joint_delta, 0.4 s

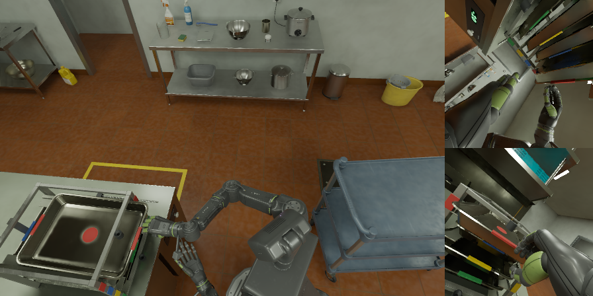R joints 72 6 -73 98 4 -75 68, 562 124 315, 59 20 -78, 74 25 63, 26, tips 15 26 124, 22 67 125, 4 67 125, -12 68 122, -27 70 109. L joints -20 -1 -5 107 144 -39 38, 398 114 209, 36 -20 91, -81 41 41, 28, tips 55 -104 75, 27 -143 97, 5 -151 105, -18 -145 97, -40 -124 84. Torso joints 456. Base. Camera 22 284 1406, 36 -52 -78, -86 -51 -5

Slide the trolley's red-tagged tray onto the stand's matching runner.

R508460507380502572485499t499500500i500500500m500500500r500500500l500500500 L501500500499500500501501t500500500i500500500m500497496r500500500 B500500500
